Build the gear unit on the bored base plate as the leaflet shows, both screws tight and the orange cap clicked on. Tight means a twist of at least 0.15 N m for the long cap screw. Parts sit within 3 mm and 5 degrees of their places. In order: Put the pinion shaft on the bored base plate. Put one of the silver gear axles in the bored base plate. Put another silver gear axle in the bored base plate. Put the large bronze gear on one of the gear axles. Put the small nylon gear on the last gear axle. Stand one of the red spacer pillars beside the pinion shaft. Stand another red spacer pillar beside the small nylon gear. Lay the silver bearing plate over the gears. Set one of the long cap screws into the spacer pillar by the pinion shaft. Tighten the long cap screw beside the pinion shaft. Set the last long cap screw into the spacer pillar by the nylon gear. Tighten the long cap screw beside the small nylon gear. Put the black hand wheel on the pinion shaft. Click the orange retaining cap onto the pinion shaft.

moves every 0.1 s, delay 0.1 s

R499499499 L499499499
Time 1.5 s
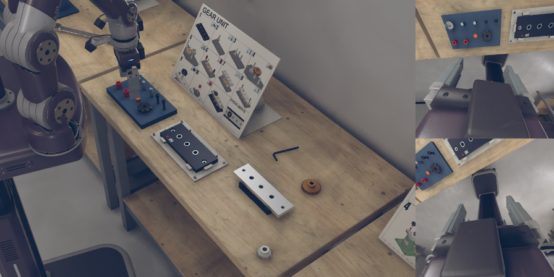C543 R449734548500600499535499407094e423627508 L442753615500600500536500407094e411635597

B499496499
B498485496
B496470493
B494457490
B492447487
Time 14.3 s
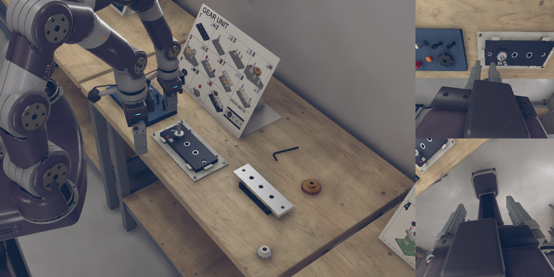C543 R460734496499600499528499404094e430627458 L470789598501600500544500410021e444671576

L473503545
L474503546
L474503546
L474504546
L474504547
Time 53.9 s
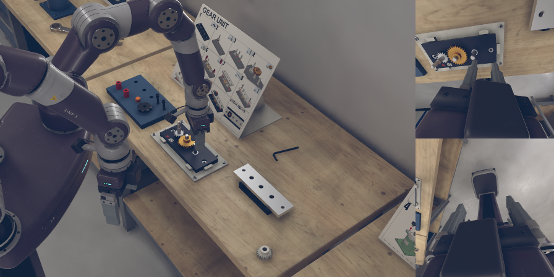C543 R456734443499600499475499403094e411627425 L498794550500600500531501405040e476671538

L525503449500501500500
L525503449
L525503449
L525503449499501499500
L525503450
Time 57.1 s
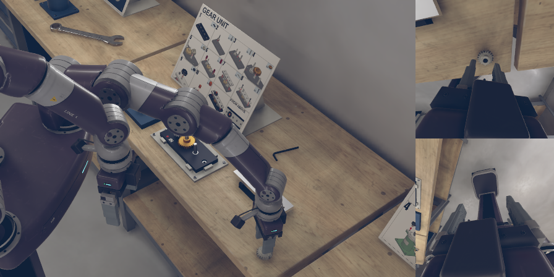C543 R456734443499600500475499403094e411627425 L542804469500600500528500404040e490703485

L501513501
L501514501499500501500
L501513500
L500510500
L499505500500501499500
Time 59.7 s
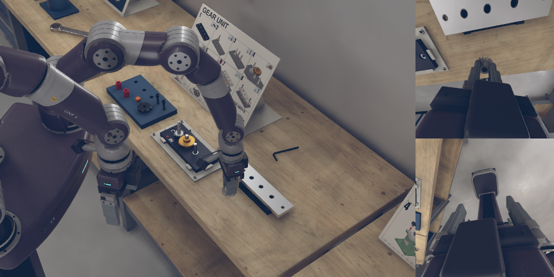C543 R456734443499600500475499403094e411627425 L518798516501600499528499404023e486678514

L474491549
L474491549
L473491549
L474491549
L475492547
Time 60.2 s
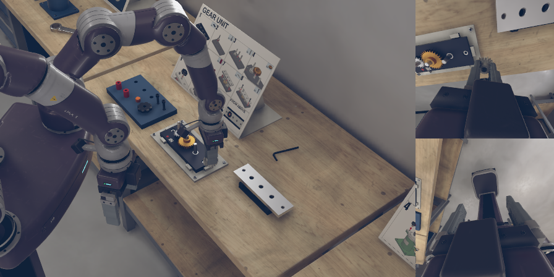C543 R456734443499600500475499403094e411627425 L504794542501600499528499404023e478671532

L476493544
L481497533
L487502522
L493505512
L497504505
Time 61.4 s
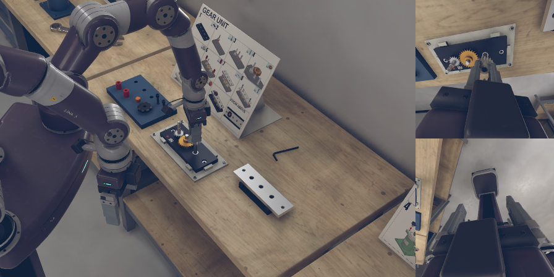C543 R456734443499600499475499403094e411627425 L493794563500600500528500404023e471671547

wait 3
L499499499
hold
hold
L499501498501504500500
L500504498501507500500
L500506498501506499500
L500507499500504499500
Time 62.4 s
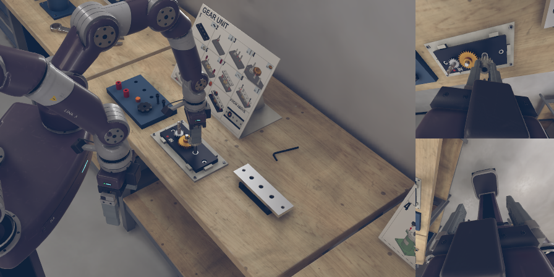C543 R456734443499600499475499403094e411627425 L493795562500600501522501402023e472672547

L499508499500502500500
L499510499
L499512499
L499513499
L499512499
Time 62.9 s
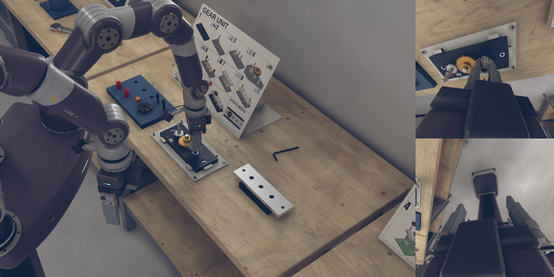C543 R456734443499600499475499403094e411627425 L493801562500600501519501402023e473677547

L499511499
L499509499
L499508499
hold
L499502499
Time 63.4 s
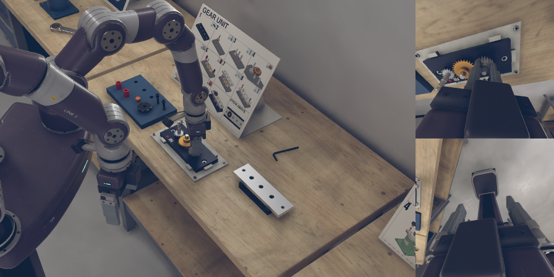C543 R456734443499600499475499403094e411627425 L493806562500600501519501402023e474682548

hold
hold
L499502499500500500511
hold
hold
hold
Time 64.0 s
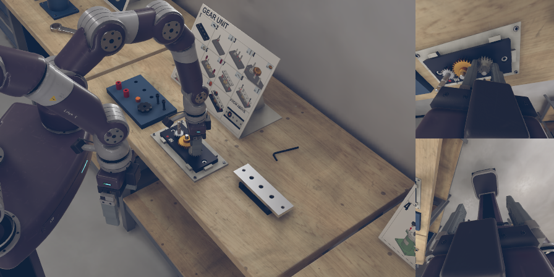C543 R456734443499600499475499403094e411627426 L493806562500600501519501402033e474683548

L499498498
L499490498
L497479502500498500500
L491469509500493499500
L482467518500489499500
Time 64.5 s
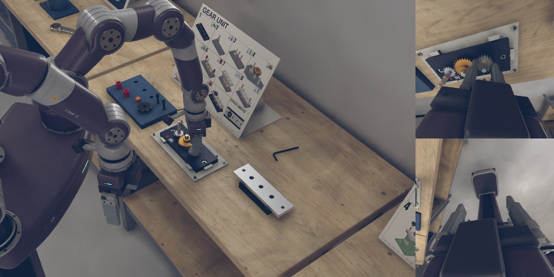C543 R456734443499600499475499403094e411627425 L493800563500600501522501402034e472676549

L473471529500488500500
L468479537500487501500
L465489540500487501500
L464496541500487500503
L464500542500487500500
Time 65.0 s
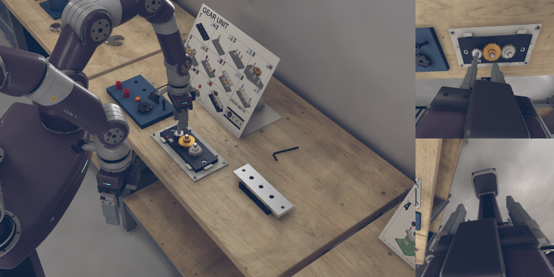C543 R456734443499600499475499403094e411627425 L480790578501600500541500409034e461668557

L464501542501487501500
L463502542501487501500
L463504542501487501500
L464504542501487500500
L463504542501487500500
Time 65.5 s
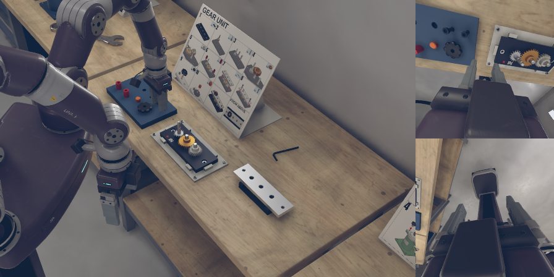C543 R456734443499600500475499403094e411627425 L461791599501600500561500421037e446672570

L463504542501487501500
L463505542500486501500
L464505542501487500500
L464504542501487500500
L464504542501487501500
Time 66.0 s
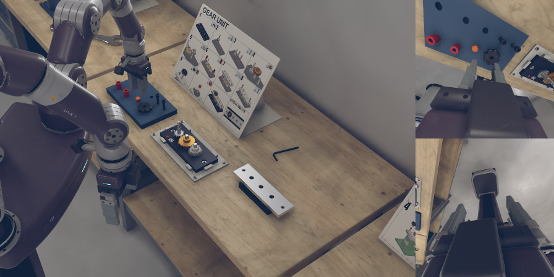C543 R456734443499600500475499403094e411627425 L442794621501600500578499438037e432680581

L465504541501487501500
L467505539501488500500
L472506532501490500500
L480508521501493501500
L488508512501496501500
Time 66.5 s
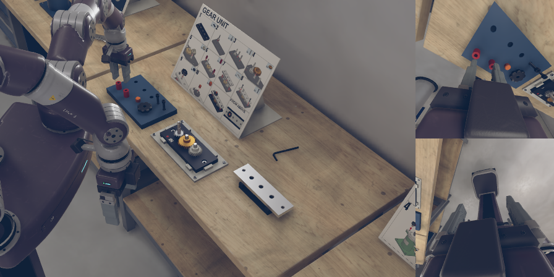C543 R456734443499600500475499403094e411627425 L424797641501600499590499456037e421696587

L495507505
L499504501501499500500
L500502500
hold
hold
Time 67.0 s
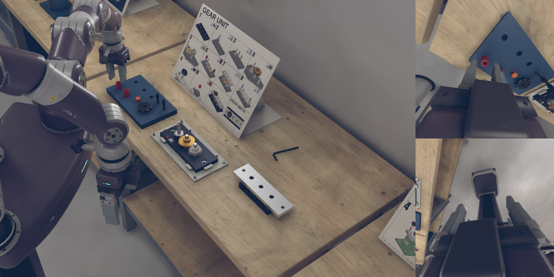C543 R456734443499600499475499403094e411627425 L421800645500600500591500460037e419702588

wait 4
L501499498
hold
hold
hold
L500505498
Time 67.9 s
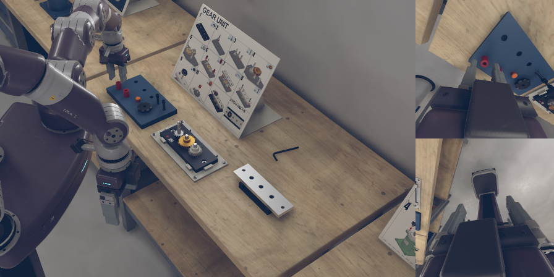C543 R456734443499600499475499403094e411627425 L421800645500600500591500460037e419702588

L501511498
L501514498
L500512499
L500507498
L500502498
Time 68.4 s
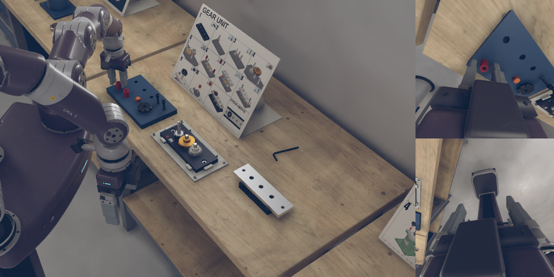C543 R456734443499600499475499403094e411627425 L421806645500600500591500460037e419708588

hold
L500499499501500500464
hold
hold
L500499498
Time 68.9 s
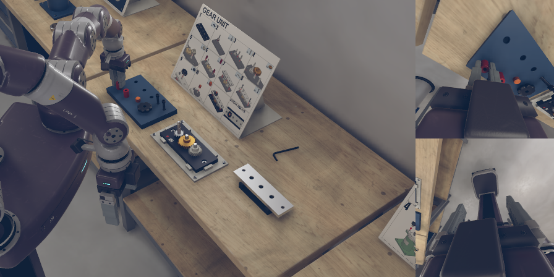C543 R456734443499600499475499403094e411627425 L421806645500600501591500460019e419708588

L500498498
L500492498
L501484498500499500500
L503475495500498500500
L507472490499496500500
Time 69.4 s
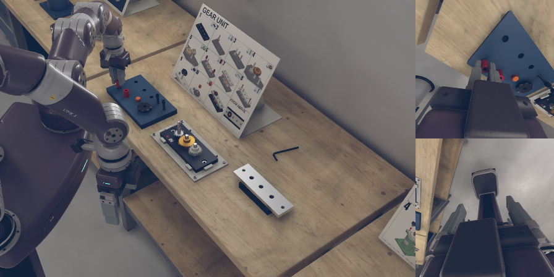C543 R456734443499600499475499403094e411627425 L422801644500600501592500461019e420701588

L516477481499495500500
L524485473499495500500
L530490466499495500500
L533492462499494500500
L535492460499494500500
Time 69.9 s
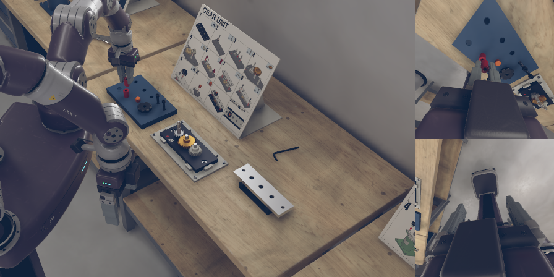C543 R456734443499600499475499403094e411627425 L433794632500600501595500469019e425687585

L536492459499494500500
L536492459499493500500
L535492460499493500500
L535493460499494500500
L534493460500494499500
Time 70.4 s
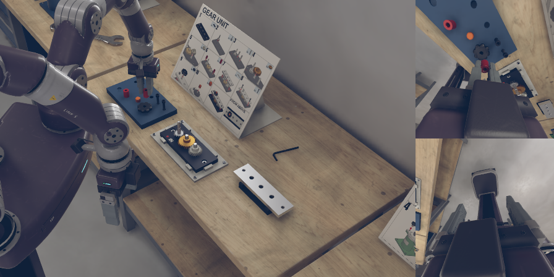C543 R456734443499600499475499403094e411627425 L452790612499600501598501480019e438675576

L535492460500494499500
L534492461499494499500
L531493465499495500500
L526496470499496500500
L518502479499497499500
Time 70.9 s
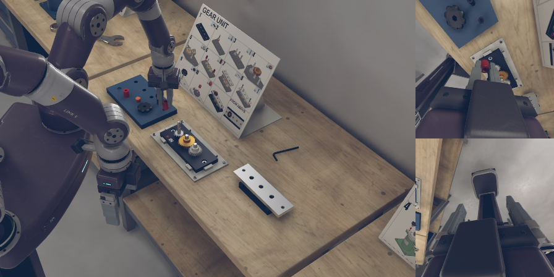C543 R456734443499600499475499403094e411627425 L470787593499600501600501490019e451668565

L511509487500497499500
L505521494
L501529498
L500528499
L500520499
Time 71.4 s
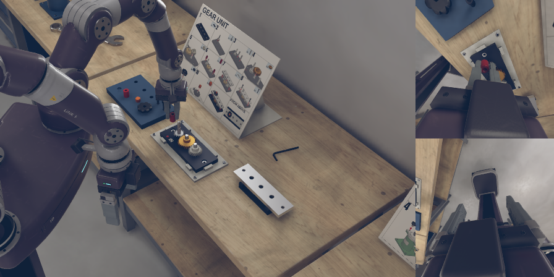C543 R456734443499600499475499403094e411627425 L474796589500600500600500493019e457674564

L499511499
L499506499
hold
hold
L499499500
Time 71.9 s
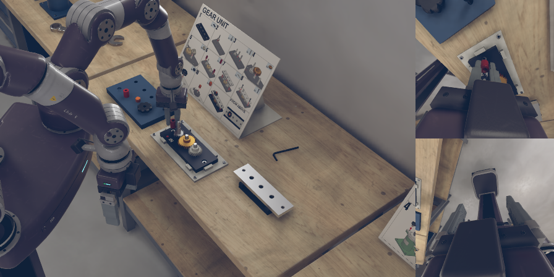C543 R456734443499600499475499403094e411627425 L474802588500600501600500493019e458680565

L499500500
hold
hold
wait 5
L498502499
L497504500
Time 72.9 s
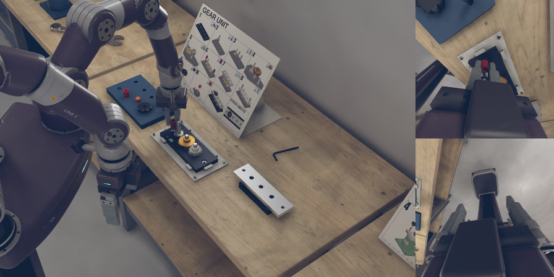C543 R456734443499600499475499403094e411627425 L474802589500600501600500493019e458680566

L497506500500500499500
L498507499
L499507499
L500506499
L499505499
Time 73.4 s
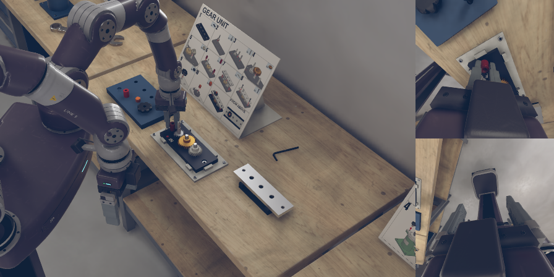C543 R456734443499600499475499403094e411627425 L474805589501600500600499493019e458683567

hold
hold
L499502500500500500510
hold
L499500499
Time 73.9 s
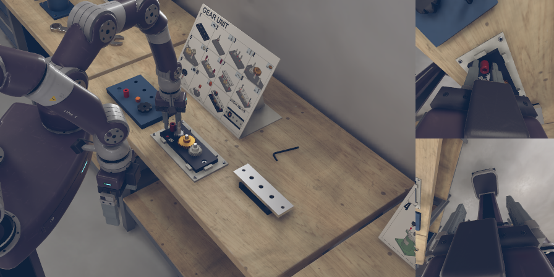C543 R456734443499600499475499403094e411627425 L474806589501600500600499493029e458684567

L499493499
L499483499
L499471499
L498465500
L495471503
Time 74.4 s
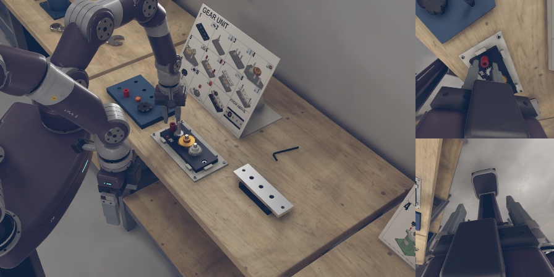C543 R456734443499600499475499403094e411627425 L473796589501600501600499493029e456675565

L490482508
L482493519
L473500527499500501507
L466503534
L462504538
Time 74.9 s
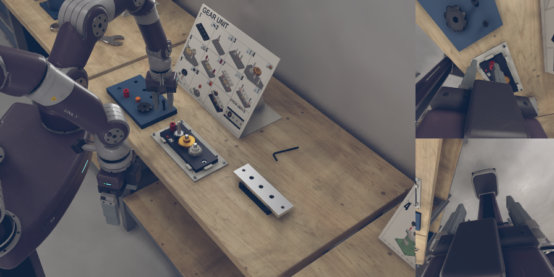C543 R456734443499600499475499403094e411627425 L464792598501600500600499493036e450672568

L461504539
L460504540
L460504540
L461505540
L463505538
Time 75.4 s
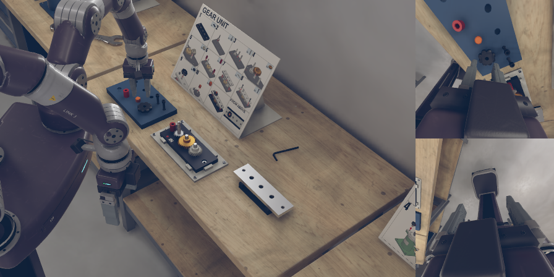C543 R456734443499600500475499403094e411627425 L444795619501600499600499493036e435679579

L465505536
L473506527
L482508517
L491508509
L497505503
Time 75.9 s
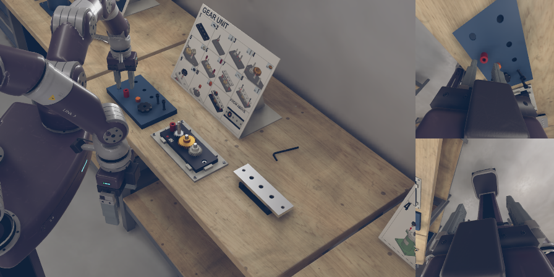C543 R456734443499600499475499403094e411627425 L429799633501600499600499493036e425690585

L500502500
L500501499
hold
hold
hold
hold
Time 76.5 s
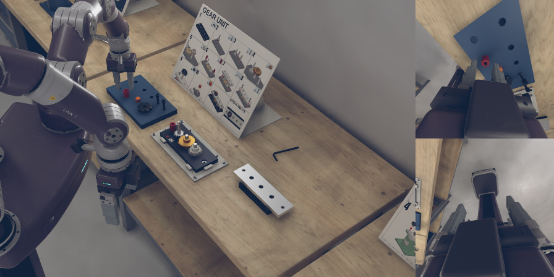C543 R456734443499600499475499403094e411627425 L429800634500600500600500493036e424692585

hold
L501499499
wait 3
L501505499501501500500
L501510499
L501513499
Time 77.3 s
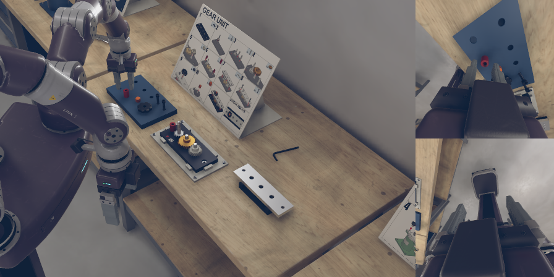C543 R456734443499600499475499403094e411627425 L429801634500600500600500493036e424693586

L500512500
L500508499
hold
hold
L500498499500500500464
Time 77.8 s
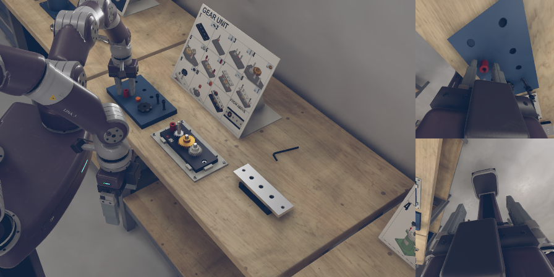C543 R456734443499600499475499403094e411627425 L430807634500600501600500493036e425698586

hold
L500499499
hold
L500498499
L500492499
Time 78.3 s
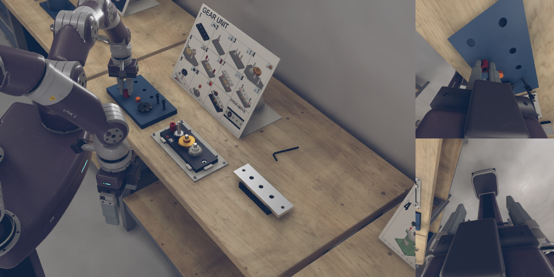C543 R456734443499600499475499403094e411627425 L430806634500600501600500493019e425698586

L502484497500501500500
L509478488500503500500
L517477477500505500500
L526480467500507500500
L532484461499507500500
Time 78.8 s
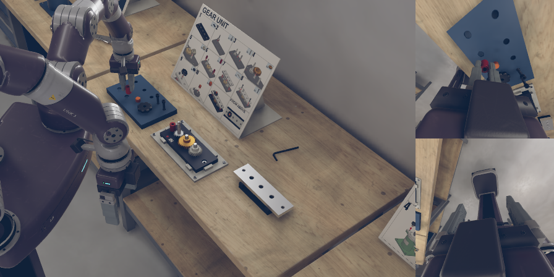C543 R456734443499600499475499403094e411627425 L433799629500600501599500489019e427688584

L535486458499507500500
L535487457499507500500
L535486456499508500500
L535486456499508500500
L535486457499507500500
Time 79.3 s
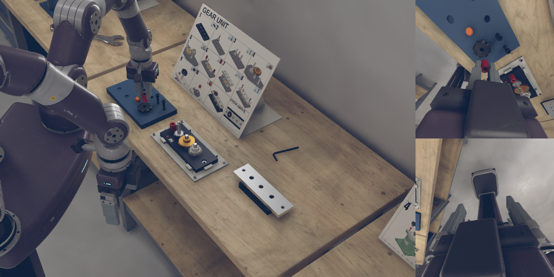C543 R456734443499600499475499403094e411627425 L451791609500600501597501475019e440674574

L534487457499507499500
L535488457499507499500
L535490457499507500500
L535493456499507500500
L536497456499508499500
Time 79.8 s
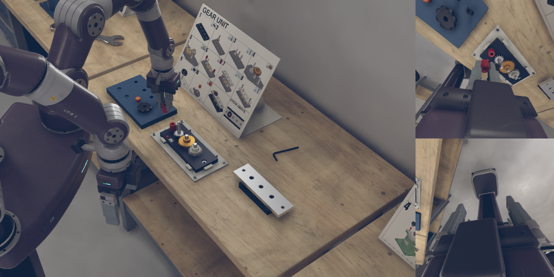C543 R456734443499600499475499403094e411627425 L472785585499600501593501462019e455664558

L536502456499508499500
L535506457499507499500
L535510457499507499500
L534514459499507499500
L530520463500507500500
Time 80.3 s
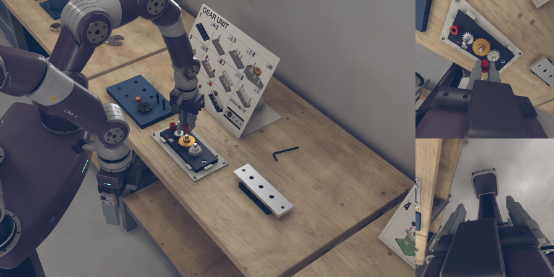C543 R456734443499600499475499403094e411627425 L489787565500600501587500451019e467666547

L524524470500506499500
L515525481
L506522491
L501515497
L499508498
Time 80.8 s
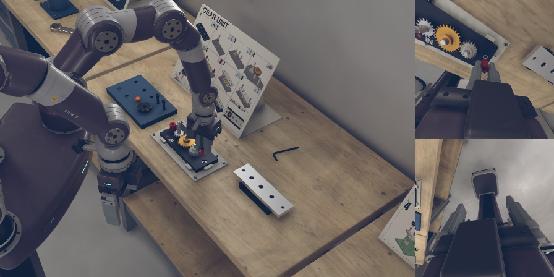C543 R456734443499600499475499403094e411627425 L500800552500600500583500444019e477678540

hold
L500500499
hold
L499500500
hold
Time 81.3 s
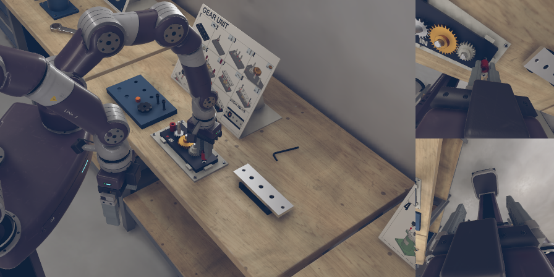C543 R456734443499600499475499403094e411627425 L501802552501600500583500444019e478679540

hold
hold
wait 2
L498498499
hold
L498499500
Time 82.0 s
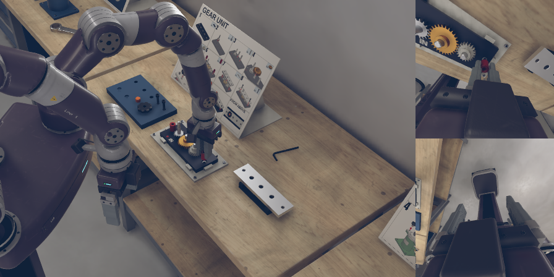C543 R456734443499600499475499403094e411627425 L500802552501600500583500444019e477679540

hold
hold
L500501500
L500504500
L499507500
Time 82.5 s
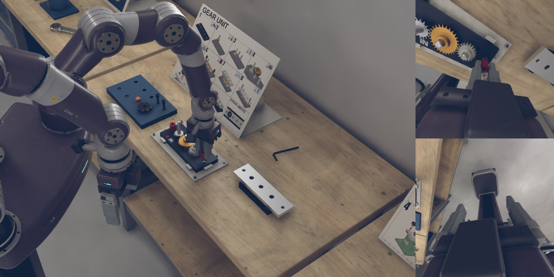C543 R456734443499600499475499403094e411627425 L500802552500600500583500444019e477679540

L499507499
L499506499
L499506499
hold
L499503500
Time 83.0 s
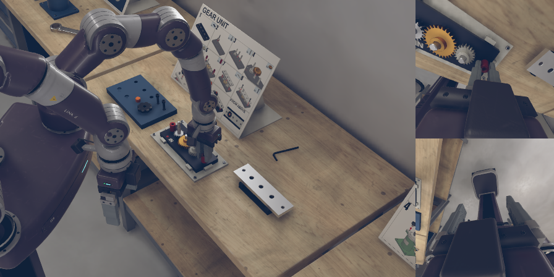C543 R456734443499600499475499403094e411627425 L500806552500600500583500444019e478683541

hold
hold
L499503500500500500511
hold
hold
hold
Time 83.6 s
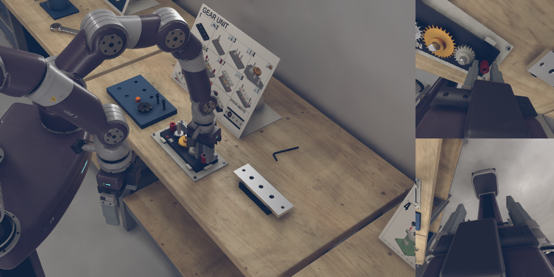C543 R456734443499600499475499403094e411627425 L500806552501600500583500444029e478683541

L499496500
L499489500
L501482499500496500500
L503478496500490500500
L508480491500484500500
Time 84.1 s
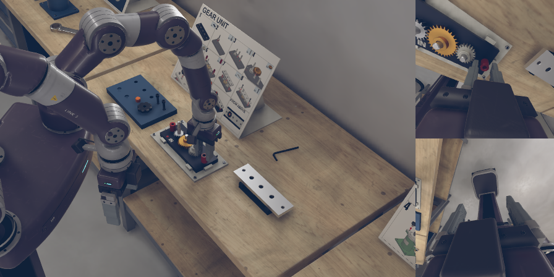C543 R456734443499600499475499403094e411627425 L501803553501600500584500446030e478680540

L516487486500481500500
L522494483500481500500
L524497482500481500500
L524498481499481500540
L525498481499481500540
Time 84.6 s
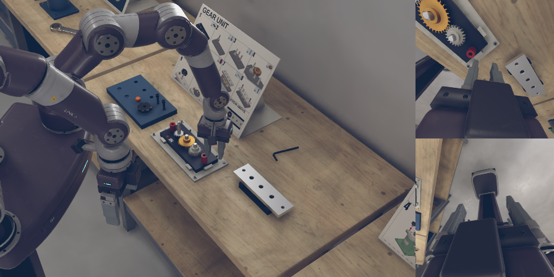C543 R456734443499600499475499403094e411627426 L511797545500600501598500479030e482678532

L524498481500481500536
L524497481500481499500
L525497481500481499500
L524498480500481499500
L525498481500481499500
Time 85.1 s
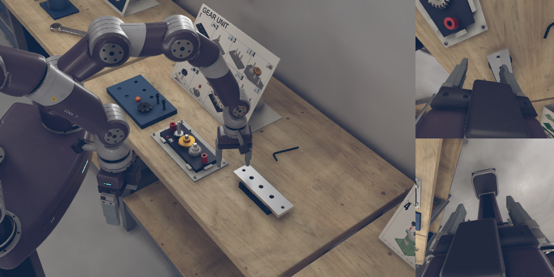C543 R456734443499600499475499403094e411627425 L523796536500600500599500511074e486681526

L525498481500481499500
L524499481500481500500
L525499480500481500500
L523501482499483499500
L519504485499485499500
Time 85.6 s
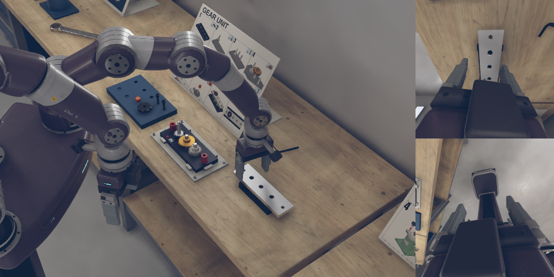C543 R456734443499600499475499403094e411627425 L537796527499600501589501545074e490688519

L512506490500489499500
L505505495
L501503498
hold
L499500500
